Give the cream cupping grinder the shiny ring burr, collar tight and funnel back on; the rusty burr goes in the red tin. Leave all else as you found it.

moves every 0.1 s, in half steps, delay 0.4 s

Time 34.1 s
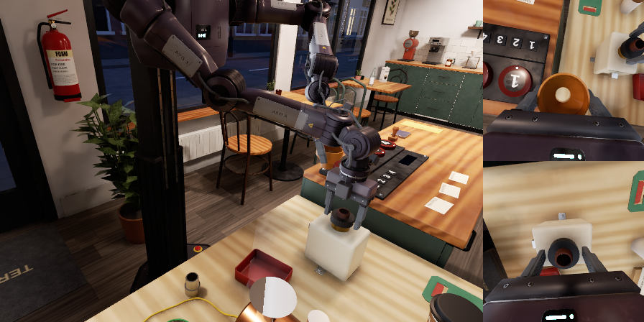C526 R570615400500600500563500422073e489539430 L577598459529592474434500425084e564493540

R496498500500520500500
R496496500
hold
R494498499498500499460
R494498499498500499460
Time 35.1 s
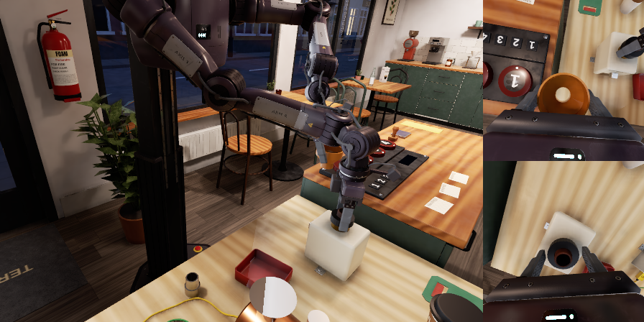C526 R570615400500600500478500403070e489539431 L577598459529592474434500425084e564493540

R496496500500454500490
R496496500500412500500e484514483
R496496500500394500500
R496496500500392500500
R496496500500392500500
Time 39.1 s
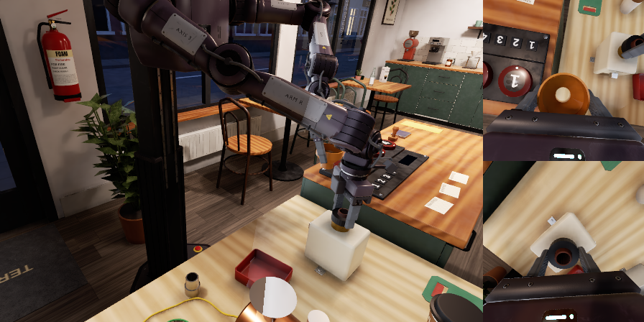C526 R571613400500600500517500401058e494524412 L577598459529592474434500425084e564493540

hold
R492496502
hold
hold
R493484500
R493468500
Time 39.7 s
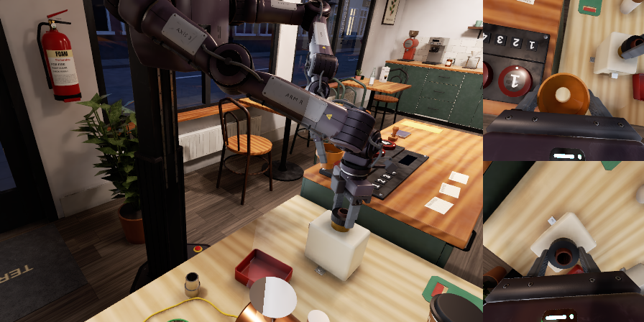C526 R571613400500600500516500401058e494524412 L577598459529592474434500425084e564493540

R490454501
R486446508500502500500
R468456522500504500500
R449476534502506501500e471544498
R446496538502506501500e464566525
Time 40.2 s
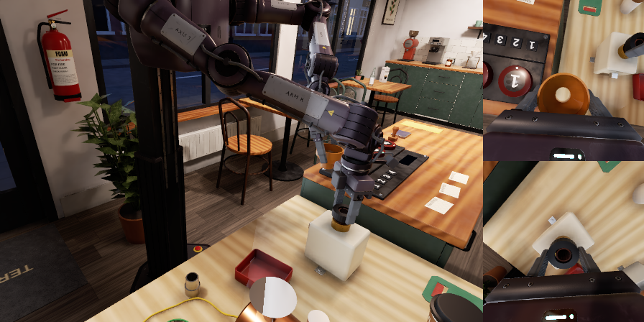C526 R570609400500600500516500401058e493524411 L577598459529592474434500425084e564493540

R454510533500508500500e464578558
R453518530500508500500e463572571
R448522531501508503500e460562569
R438534539501512503500e445560567
R430548546499516502500e425562553
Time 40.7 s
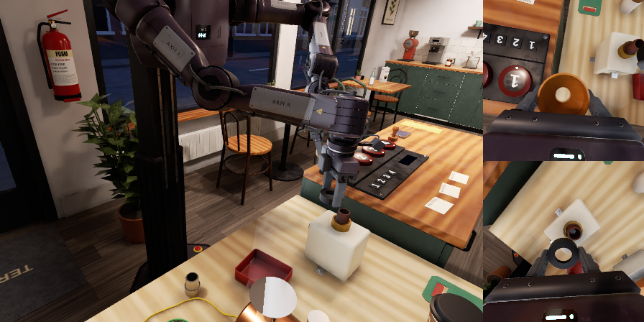C526 R561602407501600500512500401058e486535411 L576598459529592474434500425084e564493541

R428558545500516500500e415556528
R432564542501516498500e414544503
R438572539500516500500e423528481
R447578536500514500500e435516465
R456584529501514498500
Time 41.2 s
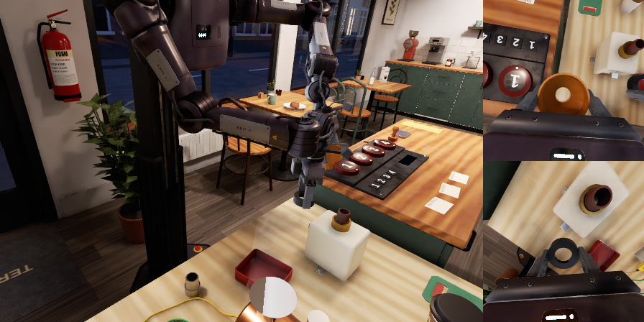C526 R546612417500600500500500400058e471555431 L577598459529592474434500425084e564493540

R462586524501514498500
R473580517500510500500
R485568509500506500500
R493548503501504498500
R497528501
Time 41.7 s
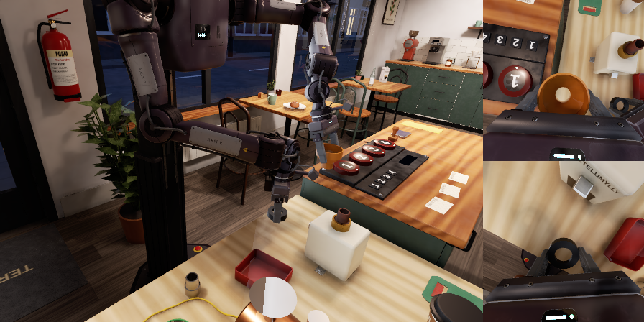C526 R531634427500600500485500401058e450562426 L577598459529592474434500425084e564493540

R497510501
hold
hold
hold
hold
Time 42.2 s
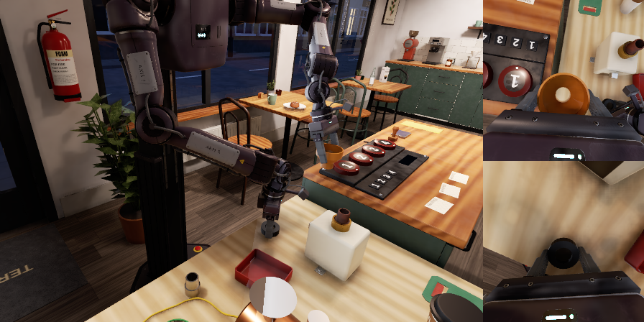C526 R529649429500600500481500402058e448561420 L577598459529592474434500425084e564493540

hold
R500500500
R504500500
hold
R500500500
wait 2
R497500501500500500517
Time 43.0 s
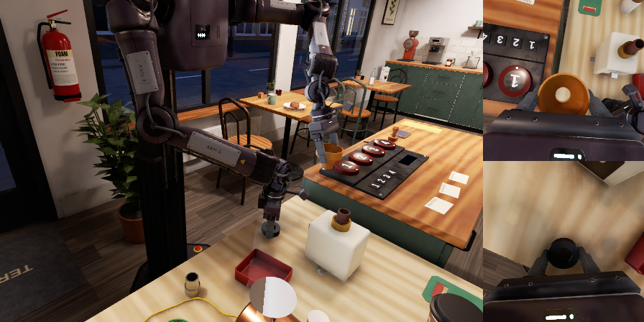C526 R529649429500600500481500402058e449561420 L576597459529592474434500425084e564493540

hold
hold
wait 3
R498496499
R498484499
R499468497
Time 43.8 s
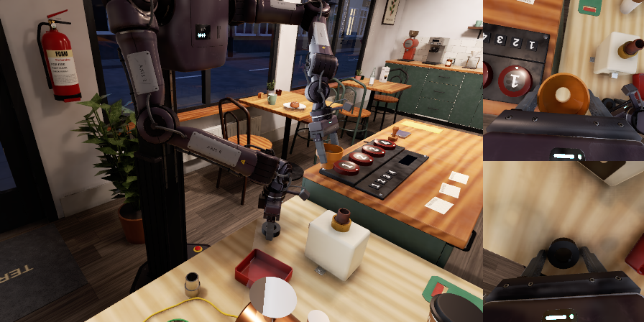C526 R529649429500600500481500402075e449561420 L577598459529592474434500425084e564493540

R508444495499502494500
R518426490497502489500e485506512
R532418478498502485500
R546416467497504482500
R557420460495504481500
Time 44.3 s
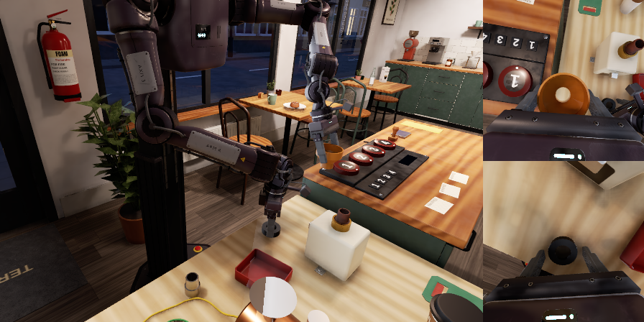C526 R530644428501600500481500402075e449561420 L577598459529592474434500425084e564493540

R564426457494504480500
R567434452494504480500
R571438450495504478500
R574442449496504479500e535480470
R574448449495504481500e538478472 L497498501
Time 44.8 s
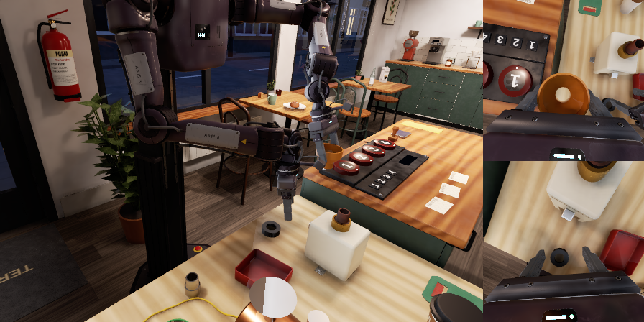C526 R542622420517598496478500402075e448561421 L577597459529592474434500425084e564493540

R571462450494504482500
R563478454497502486500
R542502470499502490500
R521522485499502494500
R504530493
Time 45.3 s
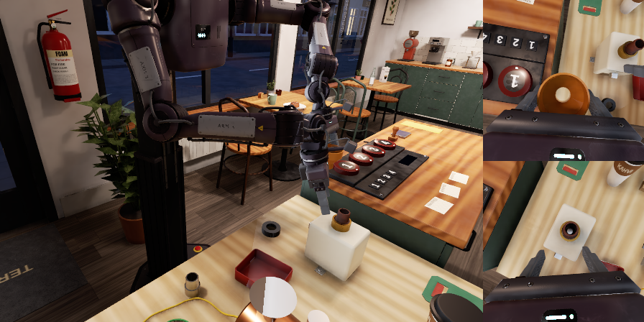C526 R563607406535593490474500403075e456557413 L577598459529592474434500425084e564493540

R498524499
R496514502
hold
hold
R497498501498500499460
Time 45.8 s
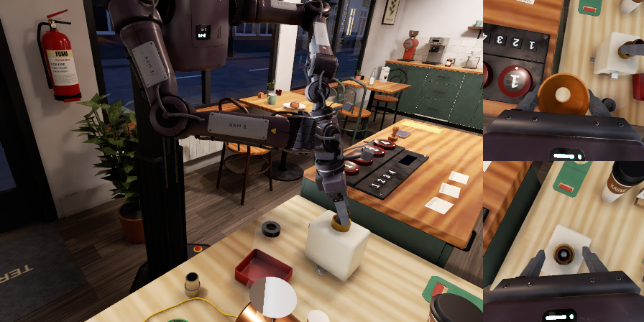C526 R572610400540591489473500404075e462552408 L577598459529592474434500425084e564493540

R497498501498500499460
R497498501500500500460
hold
R497498501
hold
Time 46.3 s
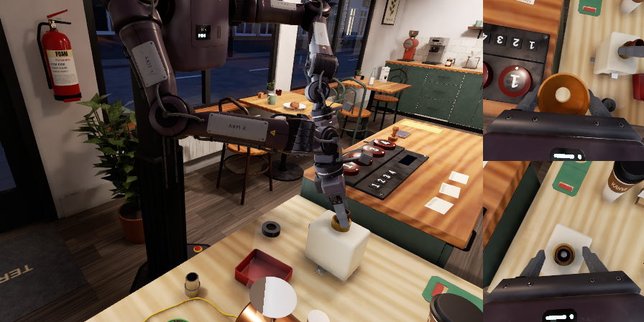C526 R572611400541591488473499404075e462552407 L577598459529592474434500425084e564493540

hold
R497498501500500500460
R497498501500500500460
R497498501501500498465
hold
hold
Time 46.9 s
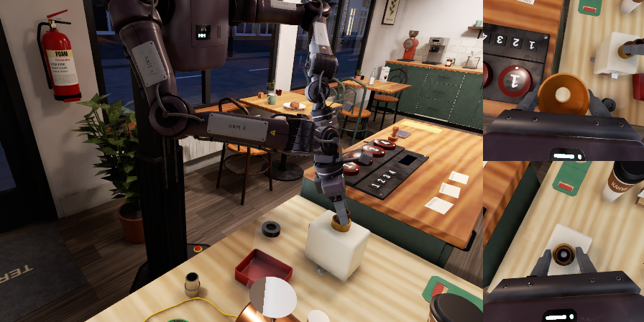C526 R572612400540591488473500404042e462552407 L577598459529592474434500425084e564493540

hold
R497490501
R497478501
R497462501
R497450501e510500511
R483454497
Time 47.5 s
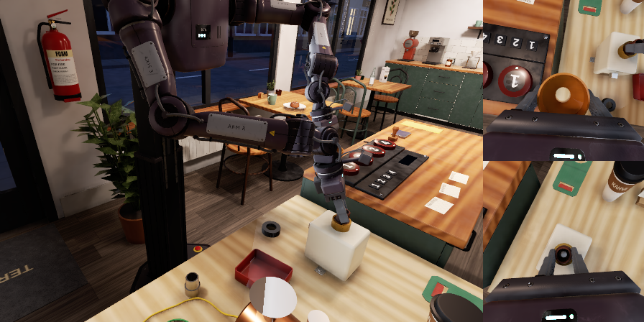C526 R572611400541591489473500404030e461552407 L577598459529592474434500425084e564493540

R461470488499502502500
R436494477499504502500
R419512471500506500500
R409526468501506498500
R408534467500508500500e421512491
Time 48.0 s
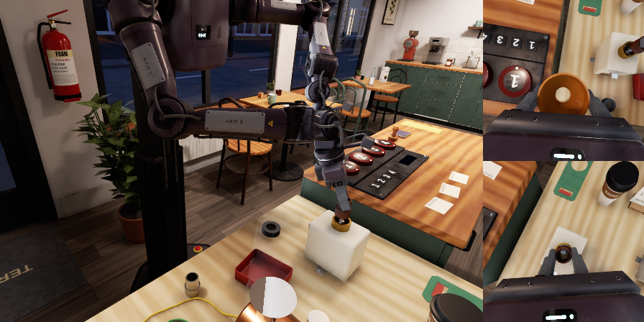C526 R569601399541591488472500404030e461553409 L577598459529592474434500425084e564493540

R411540469500508500500e423506492
R413542470500508500500e423498488
R415546471500508500500e424492486
R417552470500508500500e428488487
R427556474500508500500e441486489
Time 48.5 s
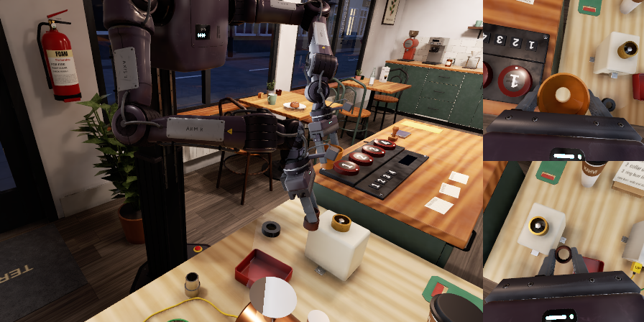C526 R547607391540591486466500406030e441558407 L576598459529592474434500425084e564493540

R440558479500506500500
R461552488
R482538496499502502500
R494520501
R501506503
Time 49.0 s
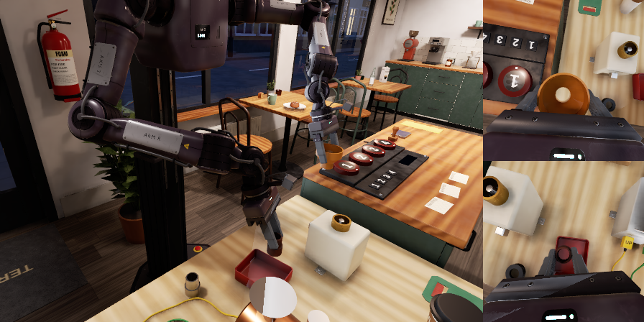C526 R525622383539591483460500408030e420555404 L576597459530592474434500425084e564493540

hold
hold
R499498502
R497508501
R499520502
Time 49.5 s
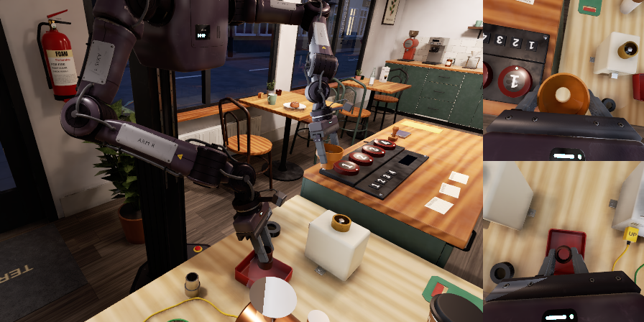C526 R522630382538591483459500409030e416554403 L577598459529592474434500425084e564493540

R499534502
R499540502
R496536502
R498524503e511506509
R499512502
hold
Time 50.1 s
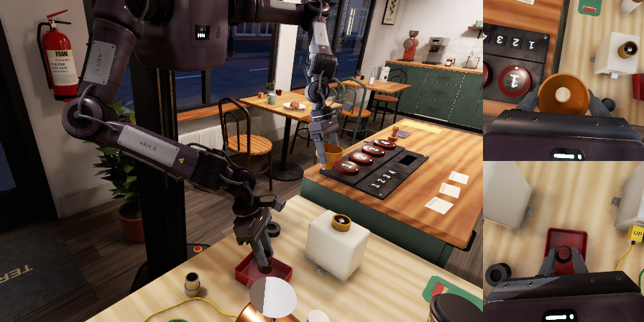C526 R522634382538591483459500409030e418554403 L576598459529592474434500425084e564493540

hold
hold
R499500502500500500518
hold
hold
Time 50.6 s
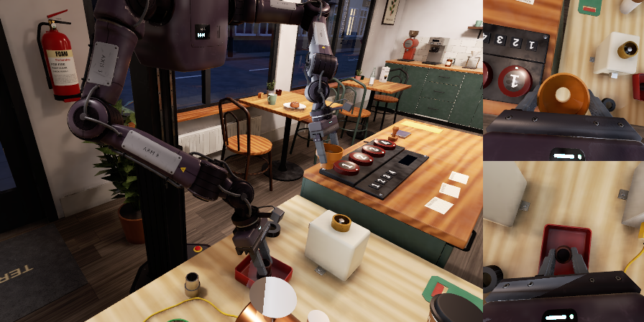C526 R522640382538591483459500409030e419555404 L576598459530592474434500425084e564493540

hold
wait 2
R497494501
R497484501
R494470501
R479450496500510500500
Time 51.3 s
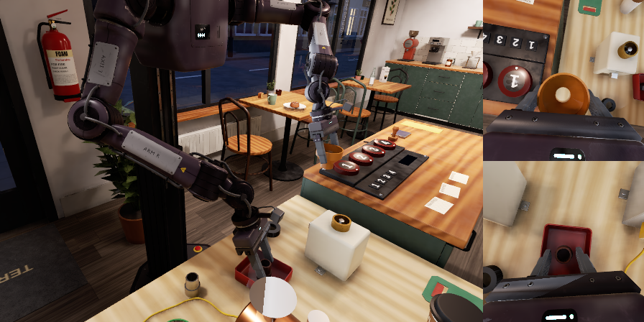C526 R522641382538591483459500409048e419555404 L577598459529592474434500425084e564493540

R457438490500520500500
R432448481500528500500e440486510
R411466476500534500500e433484517
R405482475500536500500
R407492476500538500500
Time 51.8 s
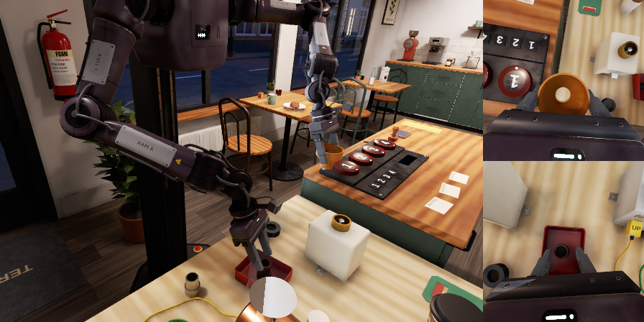C526 R519632381537591481454500411048e416554404 L577598459529592474434500425084e564493540

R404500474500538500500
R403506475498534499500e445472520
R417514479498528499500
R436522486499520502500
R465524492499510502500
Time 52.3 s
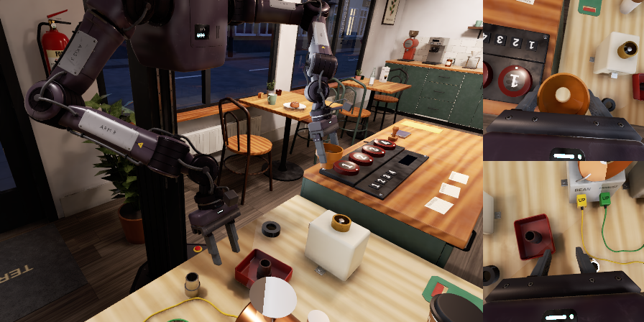C526 R494626374529591470427500431048e397548407 L576597459530592474434500425084e564493540

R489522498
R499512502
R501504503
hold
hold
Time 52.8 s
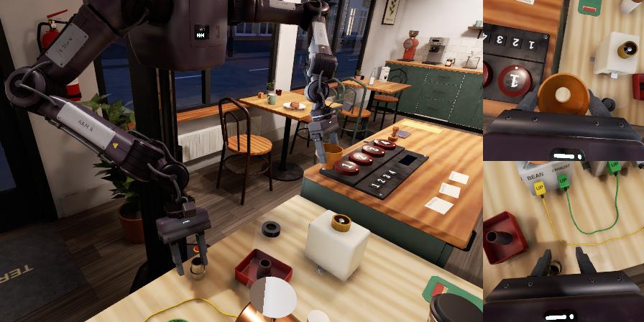C526 R478631370523591464416500446048e386542410 L576597459530592474434500425084e564493540

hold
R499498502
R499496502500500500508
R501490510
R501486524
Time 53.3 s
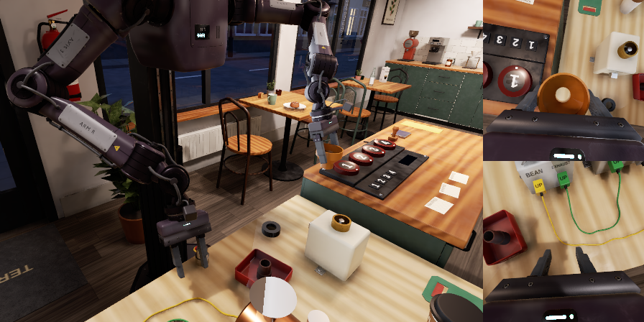C526 R478632370523591464416500446048e387542410 L576598459530592474434500425084e564493540

R502490550
R504496578
R505502588e501502503
R507508584
R506508562
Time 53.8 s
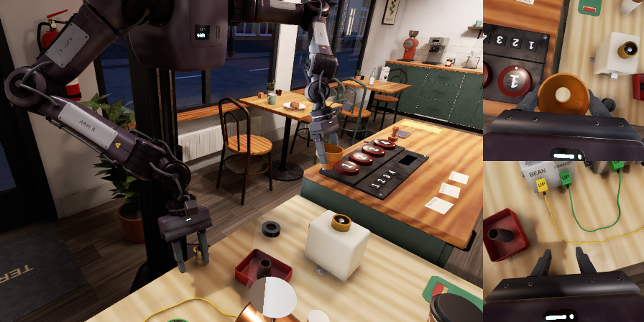C526 R478630373523591464416500446052e386541410 L576598459529592474434500425084e564493540

R503504537
R500502519
hold
R498500503
hold
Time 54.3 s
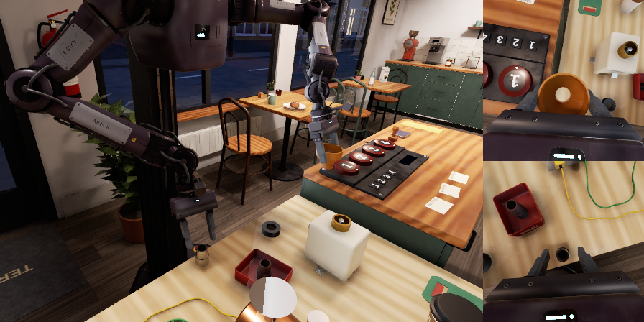C526 R480632393523591464416500446056e386541410 L577598459529592474434500425084e564493540

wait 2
R500506500
R499516497
R499530497
R499538497
R498532499
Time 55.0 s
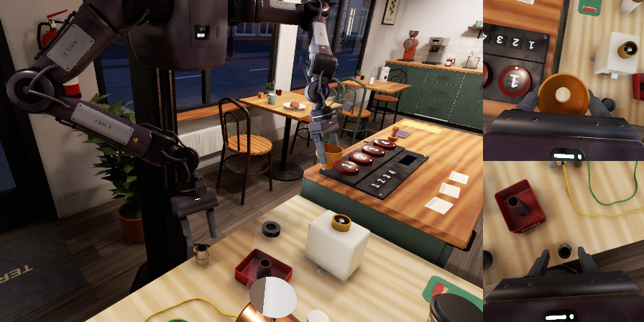C526 R480632394523591464416500446056e387541409 L576598459529592474434500425084e564493540

R497522501
R500510500
R499502502
hold
hold
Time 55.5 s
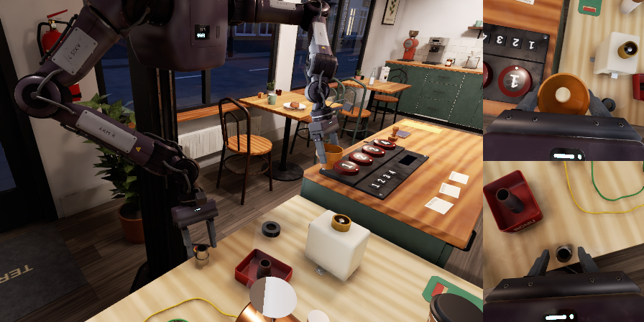C526 R480640393523591464416500446056e390544410 L576598459529592474434500425084e564493540

R499498502500500500460
R499498502500500500460
R499498502500500500460
R499498502500500500460
R499500502500500500461
hold
R499498502
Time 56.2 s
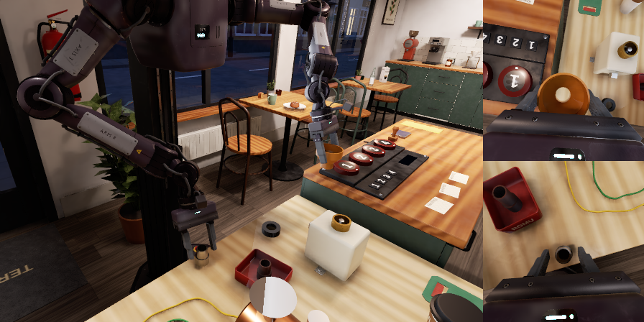C526 R480641393523591464416500446054e390545410 L576598459529592474434500425084e564493540

R499488502
R502474501e493496503
R521460504500496500500
R544450506500490500500
R568444504498486499500
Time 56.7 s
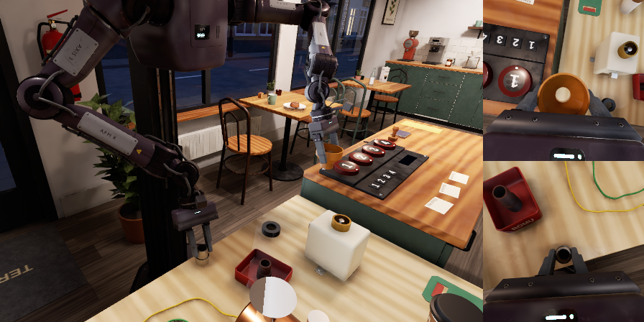C526 R480641393523591464416500446030e390545410 L576598459529592474434500425084e564493540

R581444505498482499500
R589446508500480500500
R591450509501478498500e555542522
R591452509501478498500e561544526
R588454510500476500500e570542524
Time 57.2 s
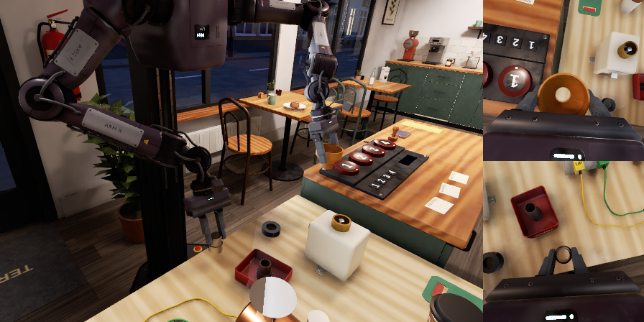C526 R492629394526590466421500439030e392546409 L576598459530592474434500425084e564493540

R591456509500474500500e579538525
R593456510501476498500e586534525
R594458508501476498500e591528521
R594460508498476499500e596520519
R594460508498476499500e599512514
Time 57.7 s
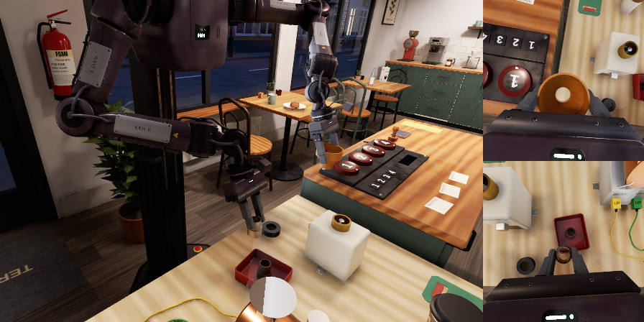C526 R517616396532591473436500423030e407556413 L576598459530592474434500425084e564493540

R591462509500476500500e601502508
R594464508501478498500e601492503
R594468508501480498500e600484498
R591474509500482500500e594476492
R582482508498486499500e583472490
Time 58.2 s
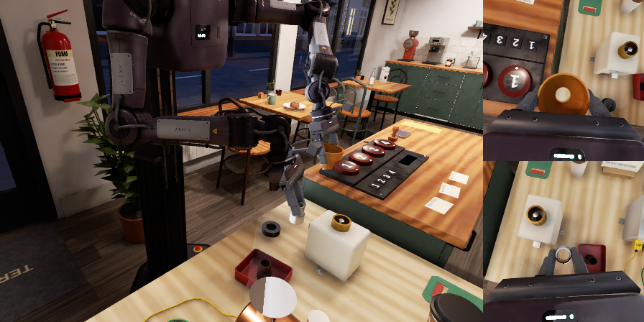C526 R544605398538591481455500411030e432563419 L577598459529592474434500425084e564493540

R558498505499490497500e557476488
R529514502501494498500
R509520501
R500518500
R497510498
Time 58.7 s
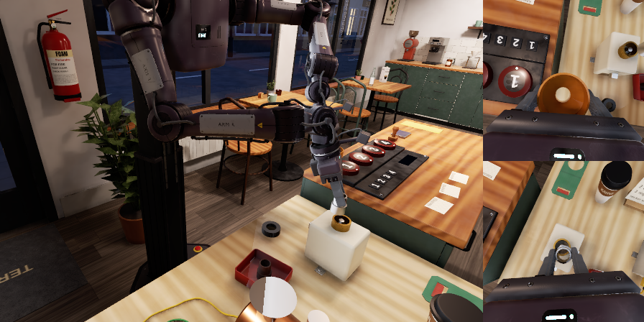C526 R569599400541591488471500404030e458558418 L577598459529592474434500425084e564493540

R496504500
hold
hold
hold
R497502501
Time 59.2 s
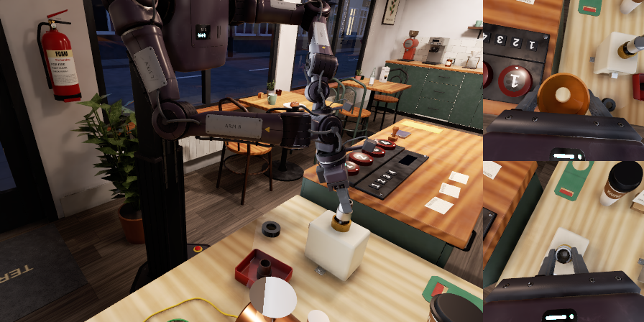C526 R572604400541590489473501404030e461556416 L577598459530592474434500425084e564493540

R496506500
R496506500
R497506501
R497506501
hold
R497500501
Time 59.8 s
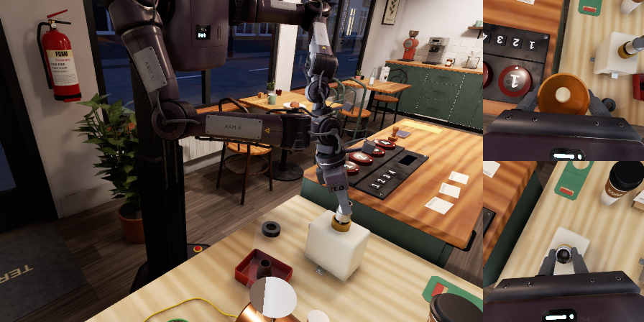C526 R572605400541591489473500404030e461556416 L577598459529592474434500425084e564493540

hold
hold
hold
R497506501
R497516501
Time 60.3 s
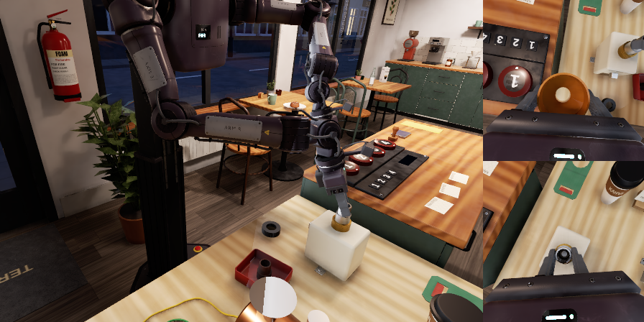C526 R572607400541590489473501404030e460556416 L577598459529592474434500425084e564493540

R497520501
R496516500
R496508500
hold
hold
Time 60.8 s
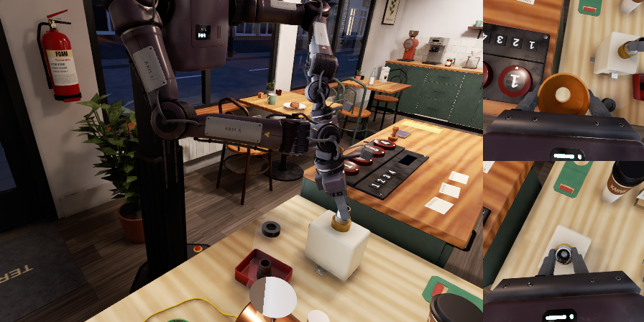C526 R572610400541591489473500404030e460556415 L577598459529592474434500425084e564493540

R497500501500500500540
R497500501500500500540
R497500501500500500540
R497500501500500500540
R497500501500500500540
R497498501500500500533
hold
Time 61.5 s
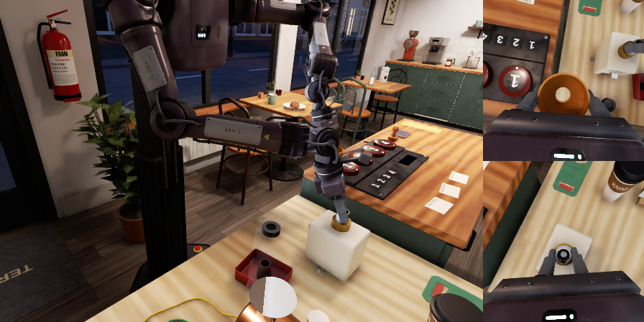C526 R572611400541590489473500404030e460556415 L577598459529592474434500425084e564493540

hold
hold
hold
R497490501
R497478501
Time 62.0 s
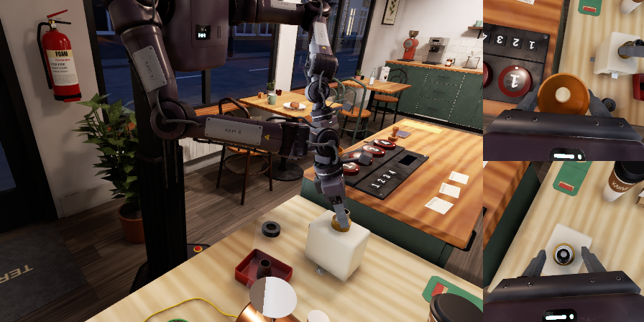C526 R572612400541591489473500404074e460556415 L577598459529592474434500425084e564493540

R491472506
R478472517500498504500
R457484528502498508500
R436508543503498514500e474520535
R420530554505496519500
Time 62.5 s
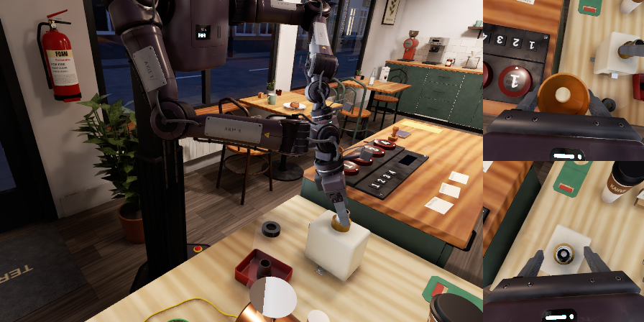C526 R572609400541591489473500404080e460556415 L577598459529592474434500425084e564493540

R416540556505496522500
R418548553507496523500
R421556552506496525500
R424562552506496525500
R426566548506496525500
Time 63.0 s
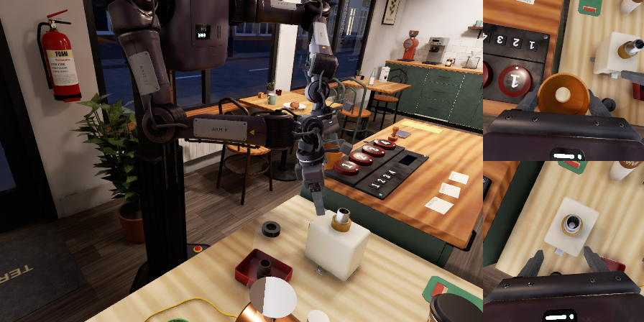C526 R556610411530595492476500403080e453561422 L577598459529592474434500425084e564493540

R435570540504496521500
R450572532504496517500
R467564520503498511500
R486544508501500506500e508498495
R496524500
